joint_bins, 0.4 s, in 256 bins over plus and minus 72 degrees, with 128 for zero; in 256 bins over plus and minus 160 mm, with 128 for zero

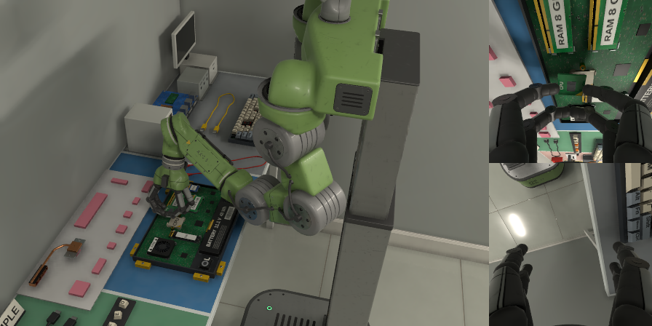R joints 82 -16 80 46 124 143 57, 138 -614 80, 0 0 -100, 96 -27 0, 126, tips 18 -74 147, 18 74 147, -18 74 147, -18 -74 147. L joints -30 -31 80 56 39 -143 74, 417 85 48, 6 29 -95, -99 12 -3, 30, tips 18 24 131, 18 -23 132, -18 -6 129, -18 6 129. Torso joints 677. Base. Camera -48 1121 1109, 18 -77 -62, -97 -25 2

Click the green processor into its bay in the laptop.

128 128 129 127 127 129 127 255 128 128 128 128 128 128 128 128 128 128 128 128 129 123 128 129 130 127 138 32 129 130 129 128 124 130 128 125 129 128 131 129 126 128 128 128
